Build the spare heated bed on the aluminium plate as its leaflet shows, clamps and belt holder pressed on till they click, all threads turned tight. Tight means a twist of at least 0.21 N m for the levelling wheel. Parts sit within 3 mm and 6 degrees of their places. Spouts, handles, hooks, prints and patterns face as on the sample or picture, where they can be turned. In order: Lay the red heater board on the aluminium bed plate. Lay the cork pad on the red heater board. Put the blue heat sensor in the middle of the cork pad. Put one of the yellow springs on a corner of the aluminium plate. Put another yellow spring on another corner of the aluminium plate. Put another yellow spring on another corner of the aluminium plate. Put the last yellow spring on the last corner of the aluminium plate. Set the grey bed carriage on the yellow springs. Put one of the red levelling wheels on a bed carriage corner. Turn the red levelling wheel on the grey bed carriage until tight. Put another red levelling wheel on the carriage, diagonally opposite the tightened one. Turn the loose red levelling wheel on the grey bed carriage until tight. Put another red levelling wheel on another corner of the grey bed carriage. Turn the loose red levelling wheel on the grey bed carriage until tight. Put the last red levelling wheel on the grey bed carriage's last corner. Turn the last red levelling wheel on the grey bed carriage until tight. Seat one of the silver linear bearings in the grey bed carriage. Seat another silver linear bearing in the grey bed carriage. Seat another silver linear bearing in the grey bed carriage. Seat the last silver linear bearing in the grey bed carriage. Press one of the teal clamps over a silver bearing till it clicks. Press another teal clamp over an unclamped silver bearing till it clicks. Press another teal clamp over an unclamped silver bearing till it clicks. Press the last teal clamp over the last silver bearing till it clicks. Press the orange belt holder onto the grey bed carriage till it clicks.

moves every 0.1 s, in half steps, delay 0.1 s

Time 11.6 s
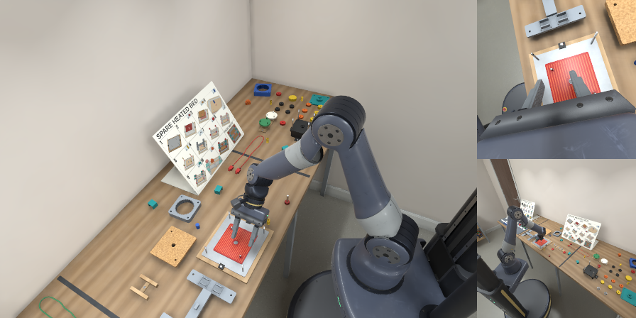C544 R489719374471582450413499549053e549603377

R410482495499498498500
R401492496
R398498497
R398500497
R397502495
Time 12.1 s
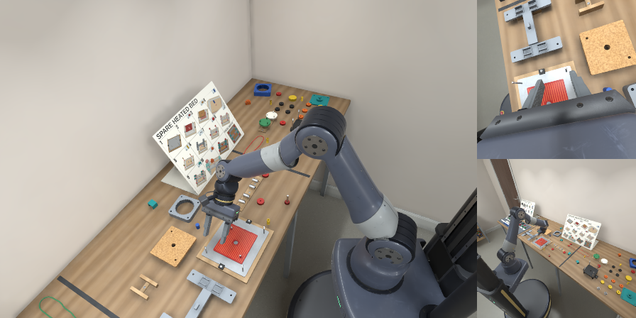C544 R465714374473582449412500548053e538610376

R401504496
R410510497
R432516498
R458520500
R481516500
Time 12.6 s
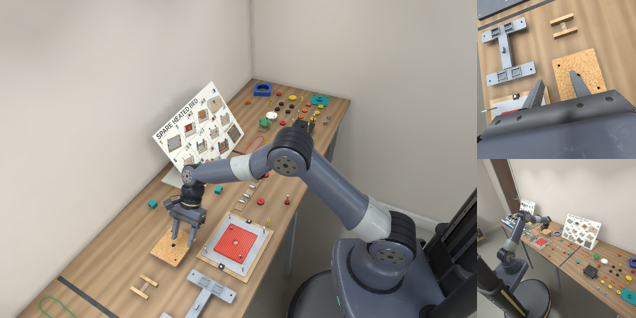C544 R440717373473582449412501547053e523624377

R494506500
hold
hold
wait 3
R504498501
hold
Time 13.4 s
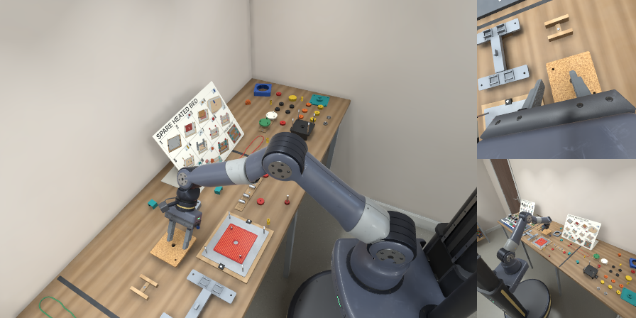C544 R437719373473582449412500548053e521627377

hold
R502498499
hold
R502500499
R502512499
R502524499
R502532499
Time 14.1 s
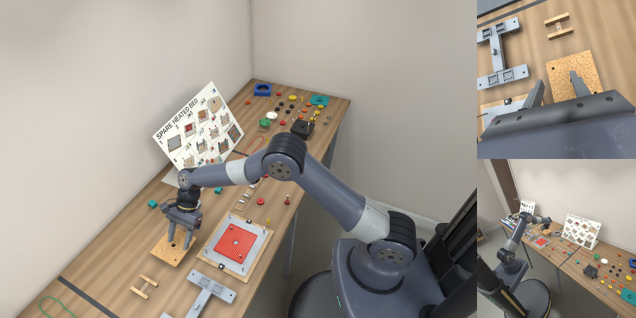C544 R437721373473582449412500548053e521628378

R500534500500502500500
R502528499
R502516499
R502510499
R502506499
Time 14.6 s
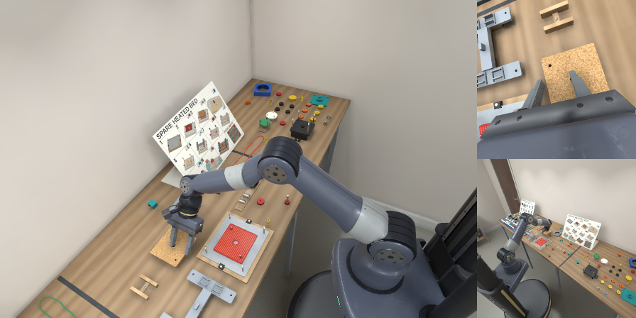C544 R437728373472582450413500548053e518631378

R502504499
R502500499
hold
R502498499500500500497
hold
R502498499500500500497
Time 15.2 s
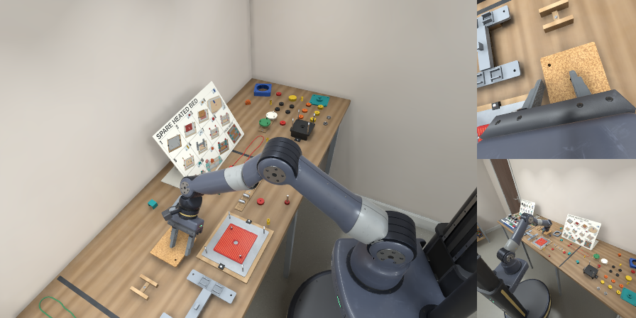C544 R437729373472582450413500549051e518632378

hold
R502500499500500500497
hold
R502500499500500500497
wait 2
R503484501500500500497
R504468501
R517444501
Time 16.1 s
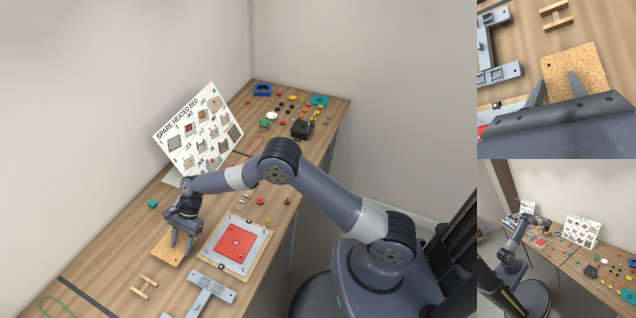C544 R437728373472582450413500549048e518631378

R532430502
R558438503
R583458501
R598476503
R602490503
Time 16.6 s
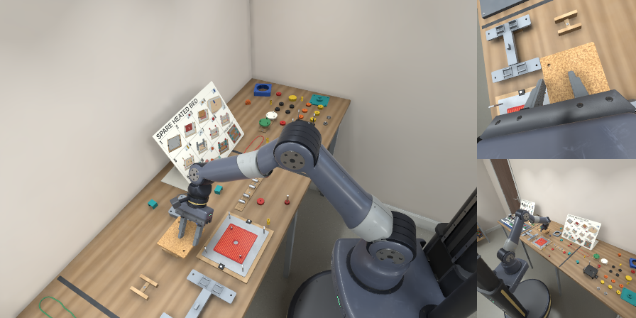C544 R449714373472582450413500549048e530617376

R602498503
R602500503
R601502504
R596504503
R584508503
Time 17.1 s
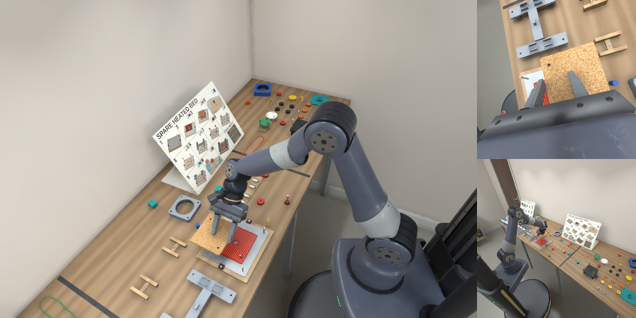C544 R477713374472582450413500549048e546605375

R565514503
R536528500
R515540499
R504540501
R501532502
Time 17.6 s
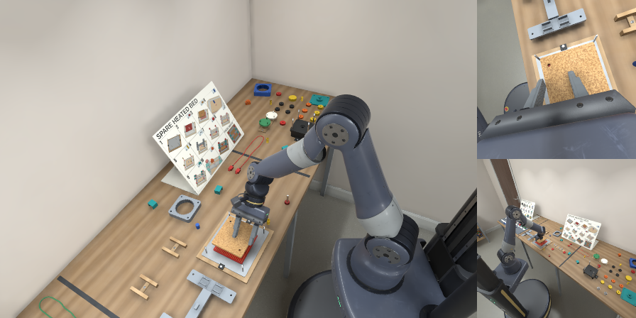C544 R491719374472582450413500549048e550603377

R500520500
hold
hold
hold
R501502502
R501506502
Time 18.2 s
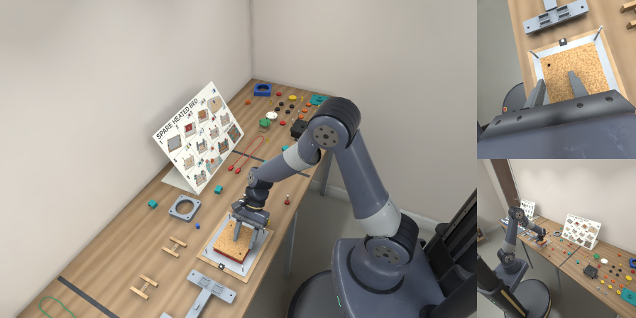C544 R491724374472582450413500549048e547605379

R501508502
R501508502
R501508502
R500508500
R502508499
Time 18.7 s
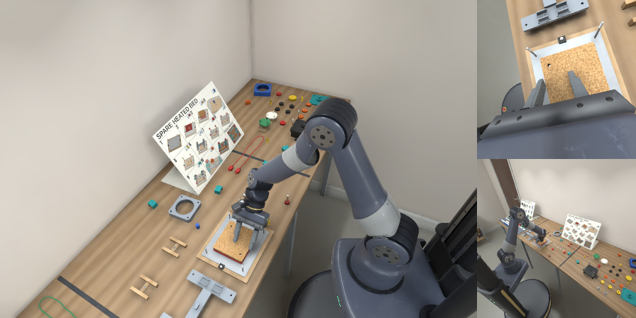C544 R491726374472582450413500549048e545606380

R502508499
R502508499
hold
R500502500
hold
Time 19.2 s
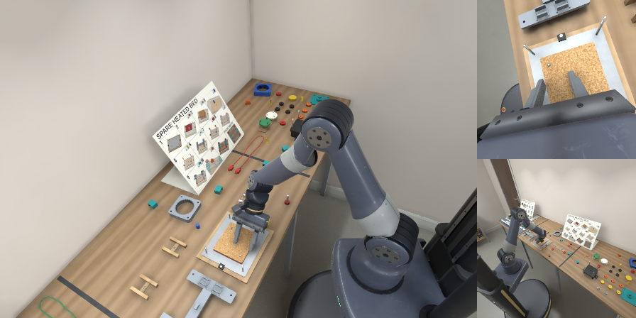C544 R491728374472582450413500549048e544608381

hold
hold
hold
R502500499500500500505
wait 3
R500490500
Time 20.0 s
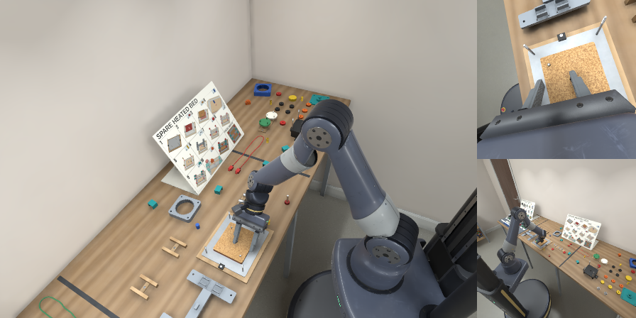C544 R491729374472582450413500549053e544608381

R500472500
R498456501502500499500
R493444504504500499500
R474448515511500494497
R443464532521500488500
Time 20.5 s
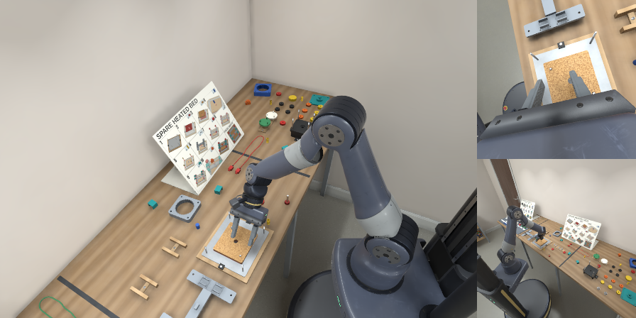C544 R489719375473583452413500549053e549603377

R418480545530500483497
R409494550533500480500
R406502553534500482497
R406506553536502481500
R410512552536502481497
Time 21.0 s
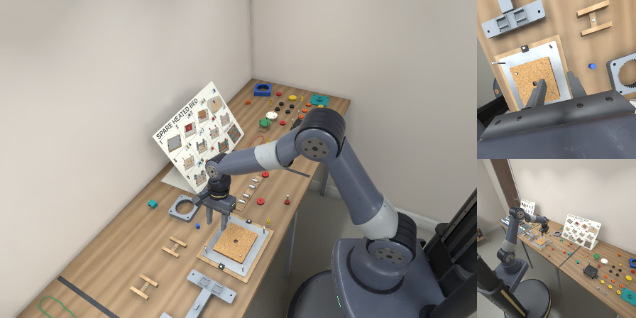C544 R466716388488597478412500548044e539609374

R419520547532500483500
R440528535523500488497
R467532520513500495500
R486526509506500500497
R497512503
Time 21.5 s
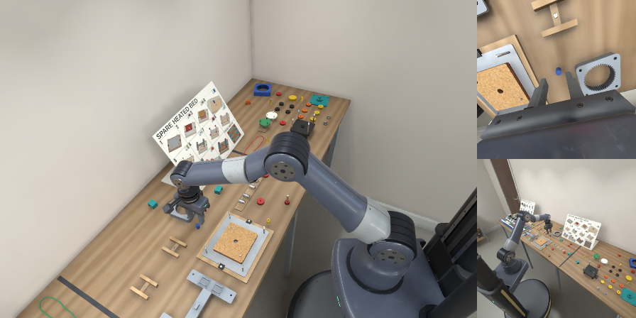C544 R450722398500600499413500549035e522625374

R502502499500500500497
hold
R502498499500500500497
R502504499
R503514501
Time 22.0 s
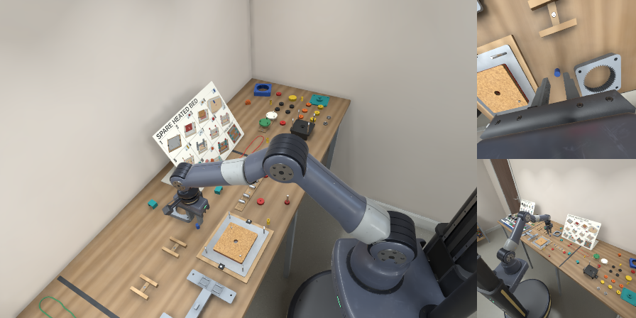C544 R449723398500600500413500549029e521626374

R503526503
R501534504
R501532502
R502522499
R502512499
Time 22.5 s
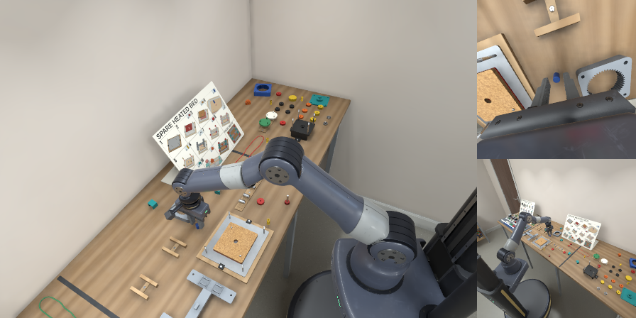C544 R449731398500600500413500549029e519629375

hold
hold
R503498501500500500494
hold
R502498499500500500494
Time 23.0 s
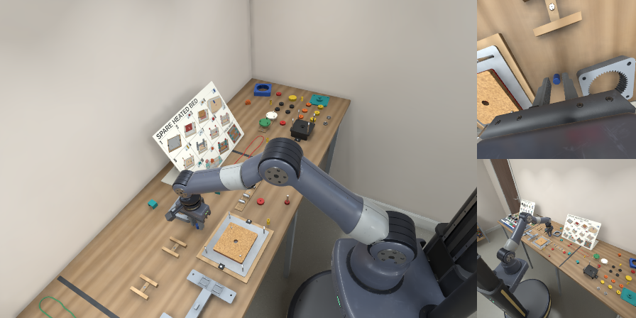C544 R450732398500600500413500549023e518630376

R502498499500500500494
R502498499500500500494
R502498499500500500494
R502498499500500500496
hold
R503498501501500502496
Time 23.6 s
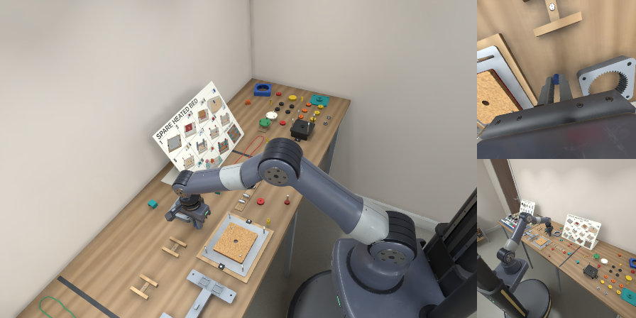C544 R450732398501600500413501549013e518630376

hold
R502498499500500500504
hold
hold
R502482499
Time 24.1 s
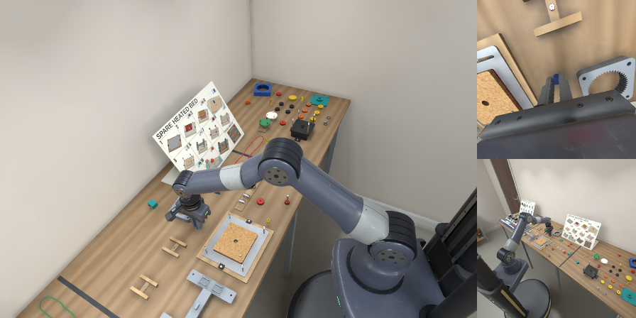C544 R450732398500600500413500549013e518630375

R504460499
R511434496
R522420490
R549426475
R573450460
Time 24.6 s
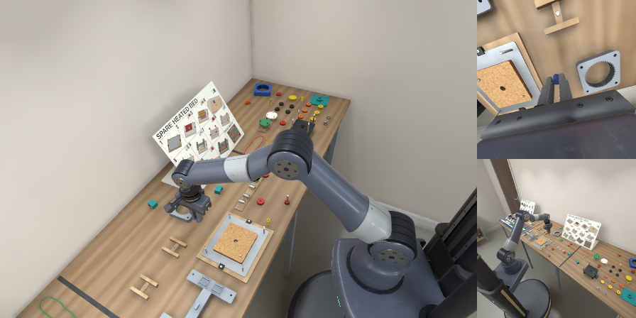C544 R453718397500600500413500549013e524622374

R590472453
R595490451
R593504451
R586514454
R566530465
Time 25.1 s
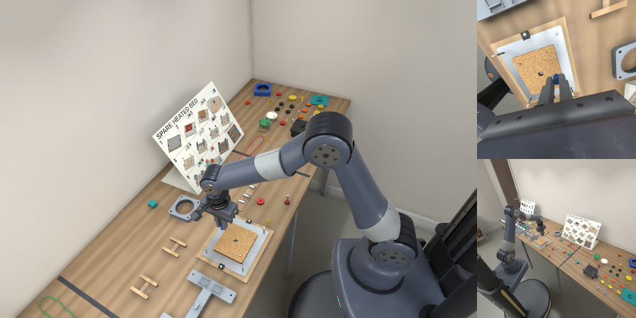C544 R477714384500600500413500549013e541605366

R542542480
R520544491
R508538497
R500522500
hold
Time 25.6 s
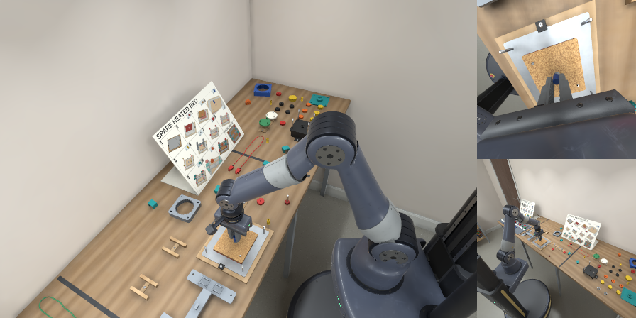C544 R485724379500600500413500549013e542604364

hold
hold
R503504503
R504508505499500498500
R501510504
R501510502
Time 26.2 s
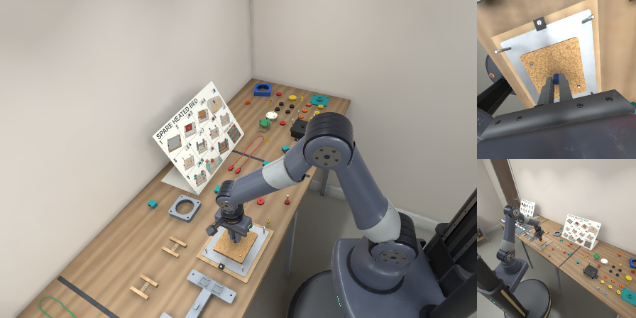C544 R485725380501600500413501549013e541605365

R500510500
R502510499
R502510499
R503508501
hold
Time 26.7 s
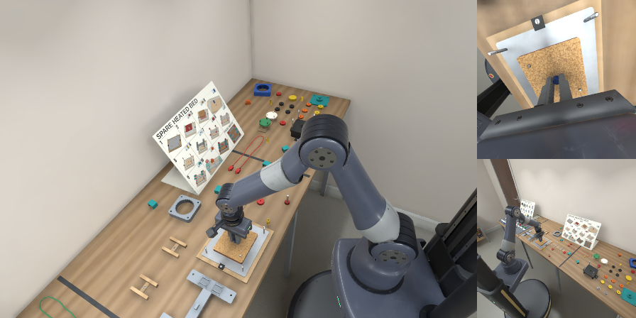C544 R485729380501600500413501549013e539607365

hold
R502500499
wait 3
R500500500500500500510
hold
hold
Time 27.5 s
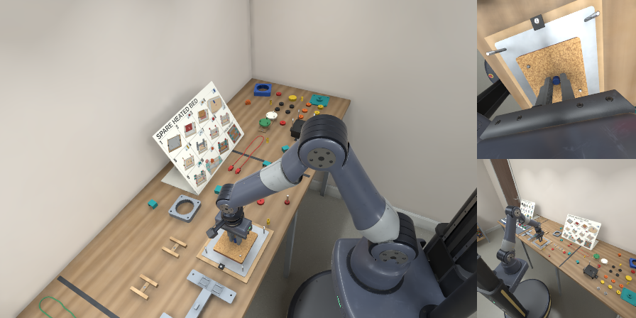C544 R485729380501600500413501549022e539607366

hold
R503490501
R503474501
R505458502
R513444508
R533448523500500500503
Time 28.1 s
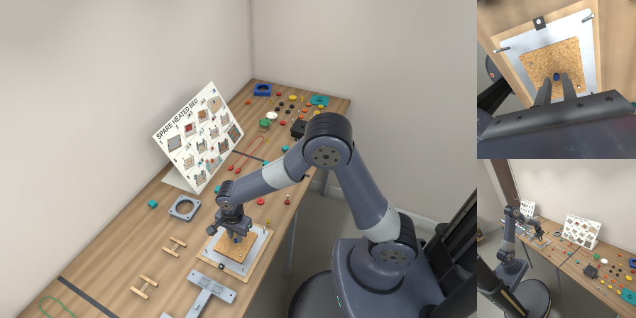C544 R485724380501600500413501549023e542605365

R560464545
R578482560
R585494564501500502500
R584506560
R578520556
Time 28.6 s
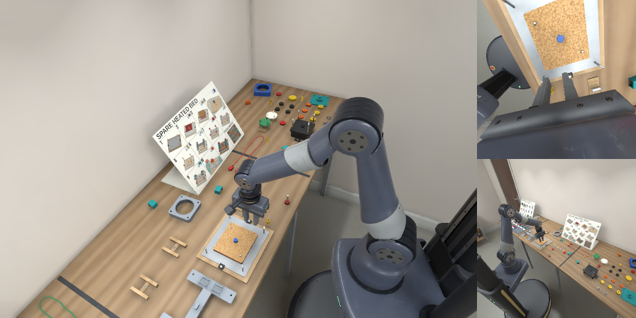C544 R501716392500600500413500549026e556598368

R559530543
R532534525
R512528511
hold
R502502499
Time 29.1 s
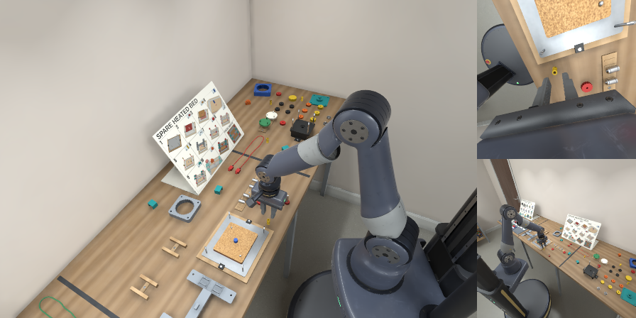C544 R514723402500600500413500549026e558598373

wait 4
R500500500
hold
hold
R500500500
hold
hold
R501510497
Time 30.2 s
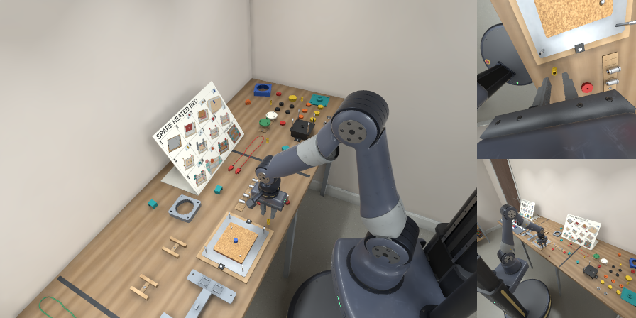C544 R514723402500600500413500549026e558598373

R500522494
R500530494
R501534496
R501528497
R502518499
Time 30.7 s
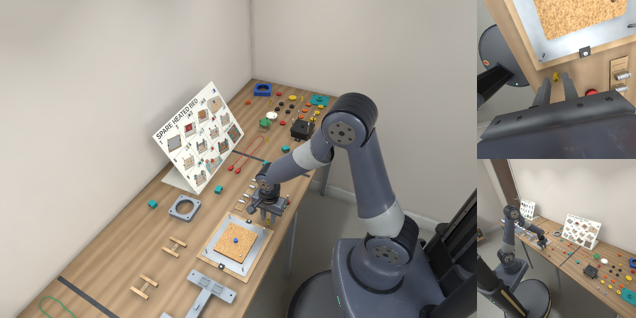C544 R514731400500600500413500549026e553601375

hold
hold
R500498500500500500474
hold
hold
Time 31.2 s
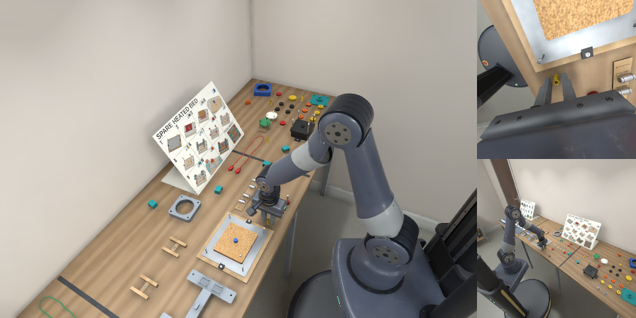C544 R514732400500600500413500549017e552602376

R502500499
hold
hold
R500486500
R500470500
R499444498
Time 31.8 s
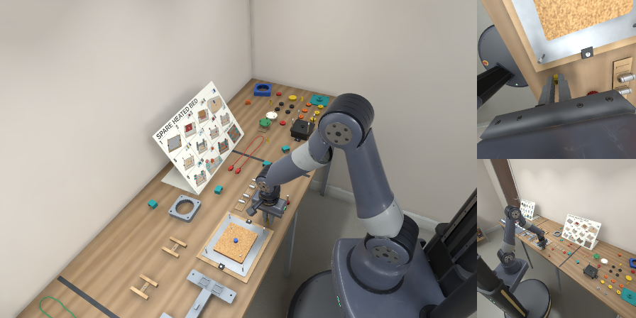C544 R514731400500600500413500549010e553601376

R500424494
R495424480
R489440468
R482472453
R480500448
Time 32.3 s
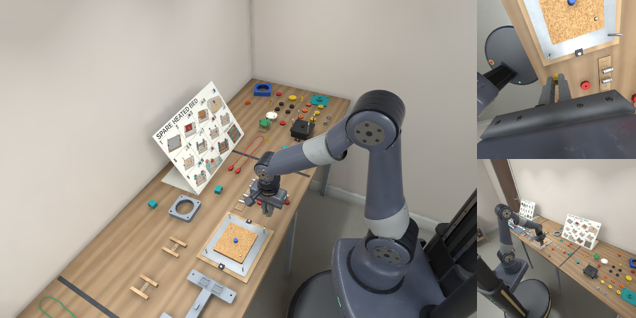C544 R513714396500600500413500549010e564595367

R485518461
R494524481
R498516494498500501500
hold
hold
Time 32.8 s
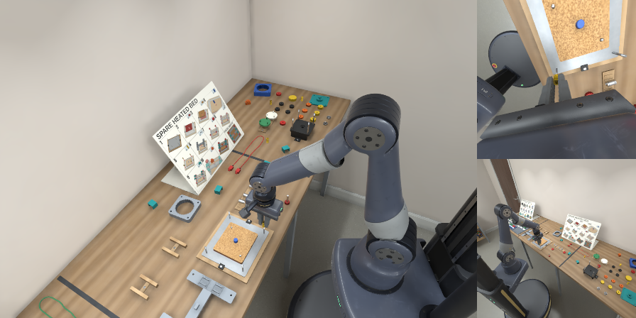C544 R509717388500600500413500549010e561595365

hold
R503504501
R503508503
R503508503
R503508501
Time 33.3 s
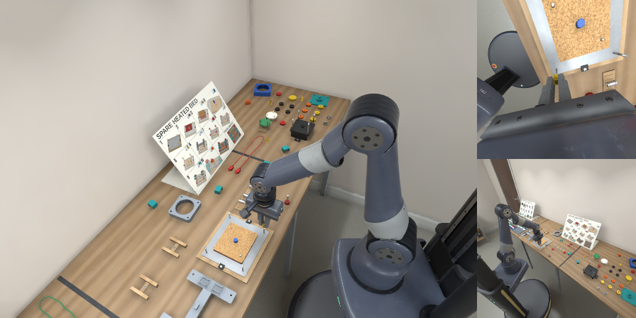C544 R509718388500600500413500549010e560596365

R502514499
R500520500
R500526500
R500530500
R500530500
